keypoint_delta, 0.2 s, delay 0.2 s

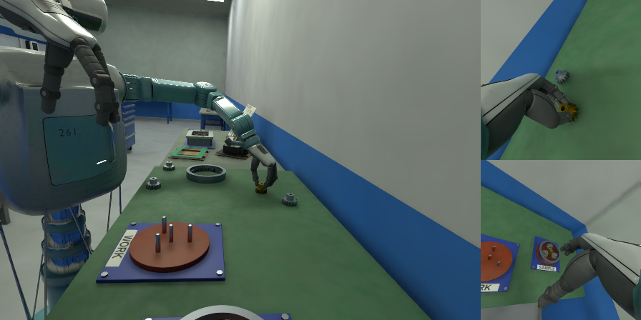R -216 42 344, 0 100 0, 91 0 -41, 96, tips 15 -12 123, 24 105 124, 6 106 125. L 99 317 844, 0 100 -1, -88 0 48, 14, tips 16 -31 124, 23 -59 125, 6 -61 125. Base. Camera 1231, 2 27 96, 100 -7 0

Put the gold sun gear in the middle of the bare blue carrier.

Rt500500500i499500500m499500500 L500495500513501493488501507t502477492i498513495m499513495 B500500500
